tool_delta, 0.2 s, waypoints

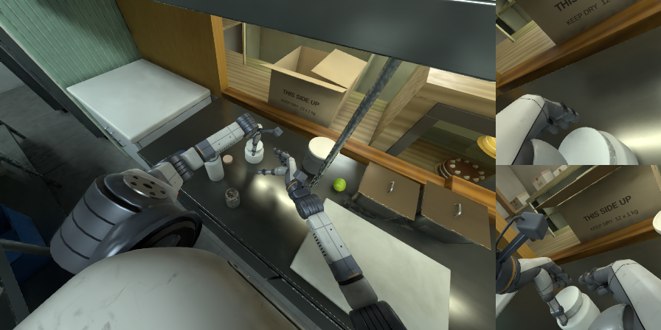R 76 491 369, -77 33 54, 57 -2 82, 96, tips 15 -12 123, 21 105 124, 4 107 125, -12 107 121, -27 101 104. L 36 552 512, 1 100 1, -22 1 -98, 95, tips 15 8 124, 21 -101 126, 4 -101 125, -13 -102 121, -28 -101 104. Head 37 54. Camera 650, 0 81 58, 100 0 0

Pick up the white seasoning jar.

R500500500500500500499t500500500i500500500m500500500r500500500l499503498 L486509462501505497501t500501501i500500500m500500500r500500500l500500500
